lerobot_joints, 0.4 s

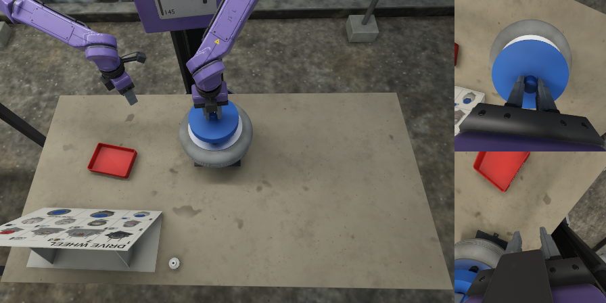R joints 137 62 45 132 -49 -90 144, 377 -224 200, 0 0 -100, -84 -54 0, 40. L joints 140 3 36 93 -12 -67 63, 498 48 223, 0 0 -100, 0 100 0, 26. Torso joints 731. Base. Camera 968 68 957, -42 1 -91, 11 99 -3
{"right_j1.pos": 137.0, "right_j2.pos": 62.0, "right_j3.pos": 45.1, "right_j4.pos": 132.5, "right_j5.pos": -49.3, "right_j6.pos": -90.3, "right_j7.pos": 144.0, "right_grip.pos": 42, "left_j1.pos": 139.5, "left_j2.pos": 3.2, "left_j3.pos": 36.1, "left_j4.pos": 93.1, "left_j5.pos": -11.5, "left_j6.pos": -67.1, "left_j7.pos": 62.9, "left_grip.pos": 28, "t1.pos": 730.5, "forward.pos": 0.0, "left.pos": 0.0, "turn_left.pos": 0.0}

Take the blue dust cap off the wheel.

{"right_j1.pos": 137.0, "right_j2.pos": 62.0, "right_j3.pos": 45.1, "right_j4.pos": 132.5, "right_j5.pos": -49.3, "right_j6.pos": -90.3, "right_j7.pos": 144.0, "right_grip.pos": 42, "left_j1.pos": 140.6, "left_j2.pos": 3.5, "left_j3.pos": 36.4, "left_j4.pos": 92.6, "left_j5.pos": -10.2, "left_j6.pos": -69.2, "left_j7.pos": 63.1, "left_grip.pos": 18, "t1.pos": 730.5, "forward.pos": 0.2, "left.pos": 0.0, "turn_left.pos": 0.0}
